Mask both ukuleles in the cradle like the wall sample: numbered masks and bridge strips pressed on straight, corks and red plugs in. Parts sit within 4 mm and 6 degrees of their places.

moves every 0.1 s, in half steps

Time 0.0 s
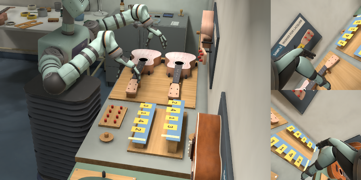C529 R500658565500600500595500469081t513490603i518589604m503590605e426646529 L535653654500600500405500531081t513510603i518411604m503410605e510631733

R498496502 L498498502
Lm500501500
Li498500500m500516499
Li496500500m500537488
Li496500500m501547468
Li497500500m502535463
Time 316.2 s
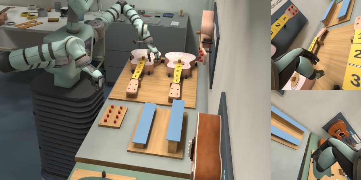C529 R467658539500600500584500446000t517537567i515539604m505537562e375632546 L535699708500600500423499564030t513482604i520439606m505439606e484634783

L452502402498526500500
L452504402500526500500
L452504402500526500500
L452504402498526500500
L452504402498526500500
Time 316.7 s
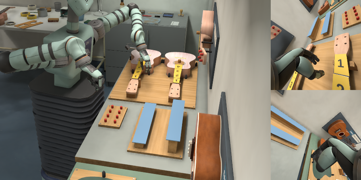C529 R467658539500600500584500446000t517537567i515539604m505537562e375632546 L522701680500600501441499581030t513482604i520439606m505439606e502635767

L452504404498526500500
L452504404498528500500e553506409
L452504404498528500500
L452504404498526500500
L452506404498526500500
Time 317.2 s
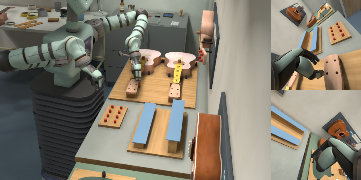C529 R467658539500600500584500446000t517537567i515539604m505537562e374631546 L508703650500600500466499594030t513482604i520439606m505439606e516638742

L454504403498526500500
L454504403498526500500
L454502403498526500500
L454504405498526498500
L456514409498524498500
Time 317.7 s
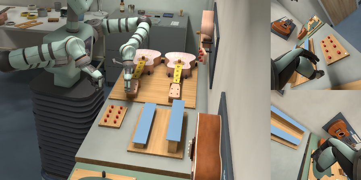C529 R467658538500600500584500446000t517537567i515539604m505537562e374631546 L495705623500600501491499600030t513482604i520439606m505439606e519641713

L461526419498522500500
L476548450498514500500
L491566483
L502558500
L502536504
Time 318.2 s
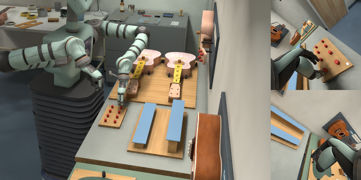C529 R467658538500600500584500446000t517537567i515539604m505537562e374631546 L489717611500600500501500600030t513482604i520439606m505439606e517653699

L500516504
hold
hold
hold
hold
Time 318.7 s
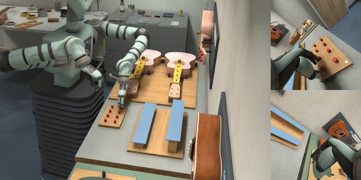C529 R467658538500600500584500446000t517537567i515539604m505537562e374631546 L489721611500600500501500600030t513482604i520439606m505439606e517655700

hold
L500496504
L500496506
hold
hold
hold
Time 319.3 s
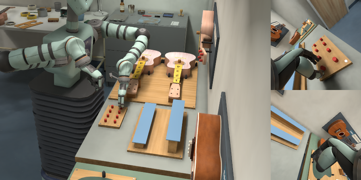C529 R467658538500600500584500446000t517537567i515539604m505537562e374631546 L490721611500600500501500600030t513482604i520439606m505439606e518655700

L498506504t500494500i500506500m500506500
L496514504
L496518502i500506500m500506500
L498516502t500496500i500506500m500506500
L498508502t500496500i500506500m500506500
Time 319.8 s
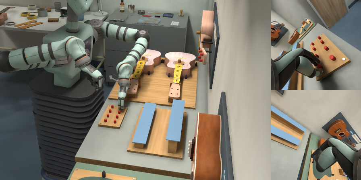C529 R467658538500600500584500446000t517537567i515539604m505537562e374631546 L489725612500600500501500600015t513475604i520448606m505448606e517658700

Lt500496500i500507499m500506499e502496496
Lt500496500i500507499m500506499
Lt500496500i500506500m500505500
Lt500501500i500499500m500503500
Lt500495498i499501499m500501499
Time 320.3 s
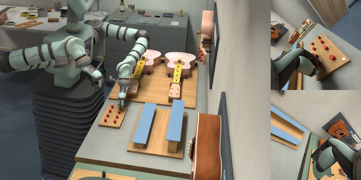C529 R467658538500600500584500446000t517537567i515539604m505537562e375632546 L489725611500600500501500600007t513473605i520453606m505453606e518657699

Lt501489497i499503498m500502498
L498496504t501488496i499505498m500503497
L498486502t500492497i499504498m500503498
L500472502i499505498m500504498
L503448508t500492498
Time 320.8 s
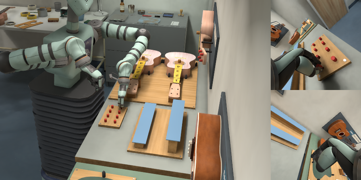C529 R467658538500600500584500446000t517537567i515539604m505537562e375632546 L490721612500600500501500600006t513471604i520453605m505453605e518655700

L507424511
L514410519t501491498
L524406526t501490497i499505498m499505498
L547422532502500500500t501489496i499506498m499506498
L569446538504500500500
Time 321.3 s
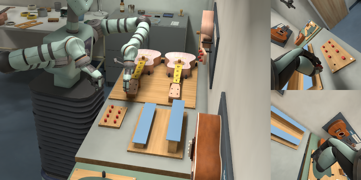C529 R467658539500600500584500446000t517537567i515539604m505537562e375632546 L498700618501600501501499600005t513470604i521453605m505453605e518639708

L586470541506500500500i498506498
L594488540506500500500
L596498540506500500500
L594498540506500498500
L594498540
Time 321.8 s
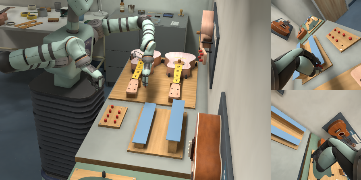C529 R467658538500600500584500446000t517537567i515539604m505537562e375632546 L524698628501600506501494600005t513471604i520453605m505453605e520640721

L594498540506500498500
L594498540506500498500
L596498540506500498500
L596498540506500498500
L592500541
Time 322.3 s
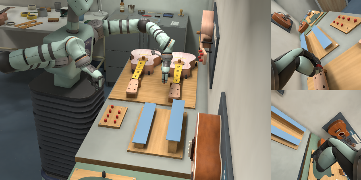C529 R467658538500600500584500446000t517537567i515539604m505537562e374632546 L551698639502599510502490599005t513471604i520453605m505453605e521646723

L573516536504500498500
L555532530506500498500
L530534522
L507524511
L498512506502500498500
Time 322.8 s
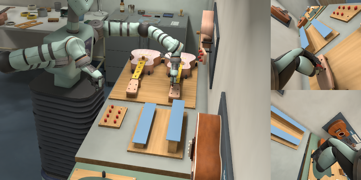C529 R467658538500600500584500446000t517537567i515539604m505537562e374632546 L561705645502599513502487599005t513471604i520453605m505453605e521652721

hold
hold
hold
hold
L496506504
L495512506
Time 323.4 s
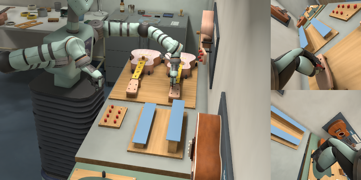C529 R467658538500600500584500446000t517537567i515539604m505537562e374632546 L561707645503599514502486599005t513471604i520453605m505453605e521653721

L496512504
L500510502
L500508502
L500506502
L498508504e500500498
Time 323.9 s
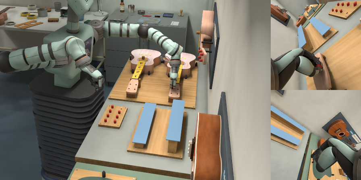C529 R467658538500600500584500446000t517537567i515539604m505537562e374632546 L561710645503599514502486599005t513471604i520453605m505453605e521655721

L498510506
hold
hold
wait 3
L496498502
hold
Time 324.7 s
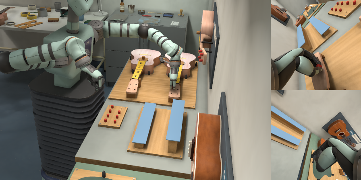C529 R467658538500600500584500446000t517537567i515539604m505537562e374632546 L561712645503599514502486599005t513471604i520453605m505453605e521655722

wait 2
L496496502
L494496502
L494498504
L494498504
hold
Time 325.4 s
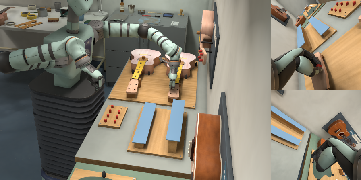C529 R467658538500600500584500446000t517537567i515539604m505537562e374632546 L560712645503599514502486599005t513471604i520453605m505453605e521655722

hold
hold
Lt500495499i499504499m500503499
Lt499500500i500501500m500501500
Lt500501500i500499500m500499500
Lt500501500i500498500m500498500
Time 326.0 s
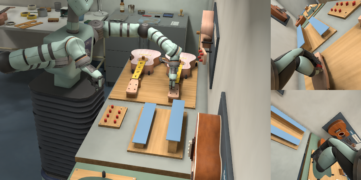C529 R467658538500600500584500446000t517537567i515539604m505537562e374632546 L560712645503599514502486599007t513472604i520452606m505453606e521654722

Lt500501500i500497500m500497500
Lt500502500i500497500m500497500
Lt500509500i500491500m500490500
Lt500509500i500490500m500489500
hold
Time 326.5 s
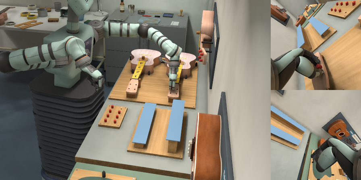C529 R467658539500600500584500446000t517537567i515539604m505537562e374632546 L560712646503599514502486599019t513477604i520446605m505446605e521655722

Lt500503500
Lm501499500
Li500499500
L498490502
L498478500
L488460495
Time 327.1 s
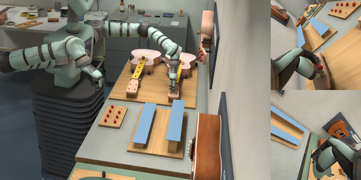C529 R467658539500600500584500446000t517537567i515539604m505537562e374632546 L560710645503599514502486599030t512482604i520439605m506439605e521654722

L471442488498500500500
L448442480496500500500
L421458472496500500500
L405478468494500502500
L401490466494500502500e498476498
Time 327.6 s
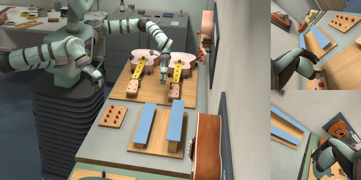C529 R467658539500600500584500446000t517537567i515539604m505537562e374632546 L544698639503599511501489599030t512482604i520439605m506439605e520645726

L401498466496500502500
L401500466494500502500
L399498466494500502500
L399498466496500502500
L401498466494500502500
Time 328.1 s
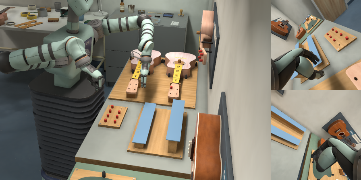C529 R467658539500600500584500446000t517537567i515539604m505537562e375632546 L517699629502600507501493600030t512482604i520439605m506439605e520639721

L399500466
L399500466496500502500
L401498464494500502500
L401500466494500502500
L401504468494500500500
